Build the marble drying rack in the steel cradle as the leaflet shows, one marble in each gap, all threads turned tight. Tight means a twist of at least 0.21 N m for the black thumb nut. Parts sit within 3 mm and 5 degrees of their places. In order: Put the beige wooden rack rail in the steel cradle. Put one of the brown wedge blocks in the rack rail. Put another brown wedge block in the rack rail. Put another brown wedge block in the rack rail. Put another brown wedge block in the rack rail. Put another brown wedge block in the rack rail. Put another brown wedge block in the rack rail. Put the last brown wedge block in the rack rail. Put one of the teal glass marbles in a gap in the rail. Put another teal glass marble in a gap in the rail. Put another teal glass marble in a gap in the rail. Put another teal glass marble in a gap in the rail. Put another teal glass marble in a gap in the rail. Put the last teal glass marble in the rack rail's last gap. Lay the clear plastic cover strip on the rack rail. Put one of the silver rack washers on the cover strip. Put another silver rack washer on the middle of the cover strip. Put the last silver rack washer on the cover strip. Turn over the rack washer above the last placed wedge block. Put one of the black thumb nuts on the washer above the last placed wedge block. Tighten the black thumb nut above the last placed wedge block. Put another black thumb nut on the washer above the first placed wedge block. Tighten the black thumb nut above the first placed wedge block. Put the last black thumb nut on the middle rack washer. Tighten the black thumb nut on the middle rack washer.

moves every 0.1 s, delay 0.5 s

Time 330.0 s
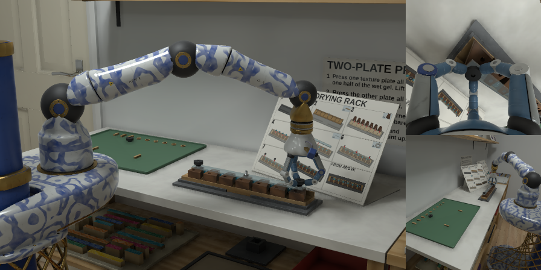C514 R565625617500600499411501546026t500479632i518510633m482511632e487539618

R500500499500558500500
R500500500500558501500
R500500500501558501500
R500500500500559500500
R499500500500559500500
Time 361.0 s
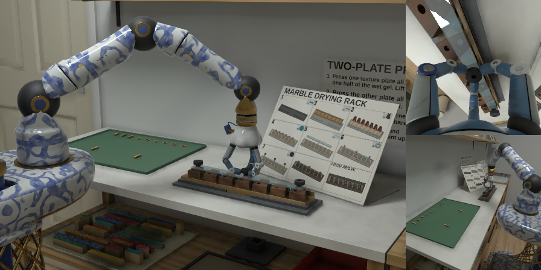C514 R530625640500600500597500477026t500479632i518511632m482512632e458525649

R499500500500511500500
hold
hold
R500500501500521500500
R500500500500543501500
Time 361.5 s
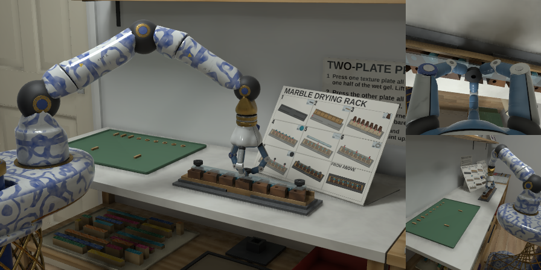C514 R530625640500600499556499417027t500479632i518511632m482512632e458528654

R500500500500552501500e500510512
R500500499500553500500
R500500499499552500500
R500500499499552500500
R501500499499552500500
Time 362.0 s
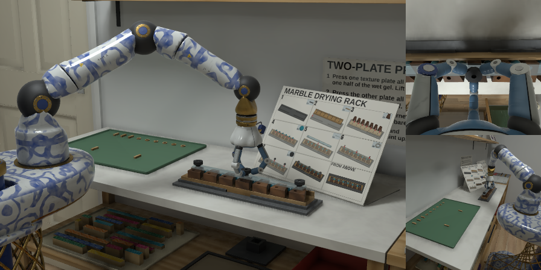C514 R530625641500600500526500403026t500479632i519510632m482511632e458529656

R500500499500553500500
R500500499500553500500
R501500499500549500500e500510509
R501500500500530500500
hold
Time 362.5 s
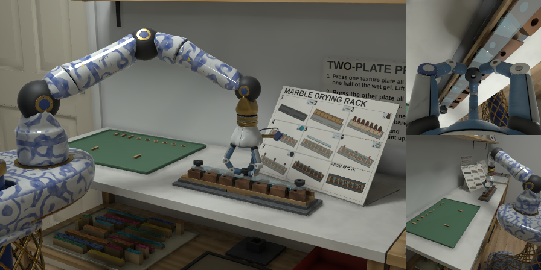C514 R531625640500600499434500425026t500479632i518510632m482511632e458534662

hold
hold
R499499501500494500500m501499500
R498497502500485500500i499500500m501500500
R499497501500468500500t500499500i501501500m499501500
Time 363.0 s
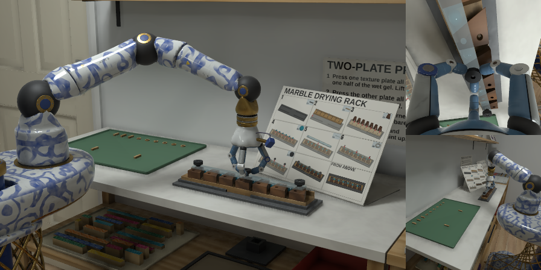C514 R531625640500600500402500482026t500479632i518511632m482513632e457537665

R500498501500452500500t500498500i502501500m498501500
R500499500500445500500t500497500m497502500
R499500500500444500500t500497500i503501500m497502500
R500500500500444500500t500497500i503501500m497501500
R500499500500444500500e500493491
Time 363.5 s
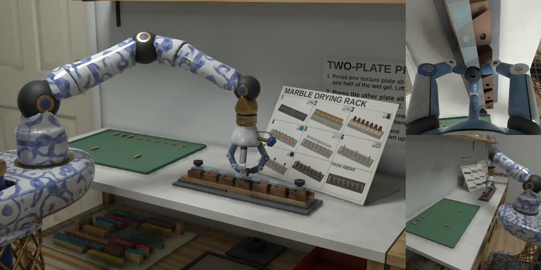C514 R530624640500600500414500450028t500478632i518512632m482513632e457535664

R500499499501444500500m498499500
R500500500501444500500i501501500
R500500499501444499500
R500500500500444500500
R500499500500444500500
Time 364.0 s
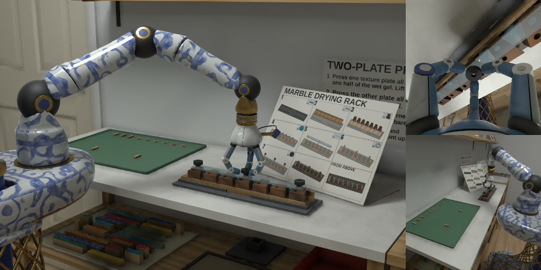C514 R530625640500600499501499400035t500474632i522513632m478514632e457531659

R500499500501444500500
R500499500501444500500e501495489
R500500500500444500500
R500500500500444500500
R500499500500444500500
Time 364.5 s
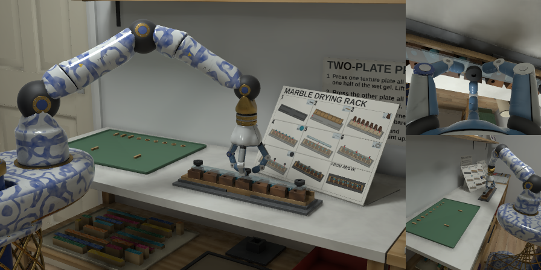C514 R530625640500600499587500452037t500474632i522513632m477513632e458527652

R500499500501444500500
R500500500501444500500
R500500500500444499500
R500500500500444499500
R500499500500444500500
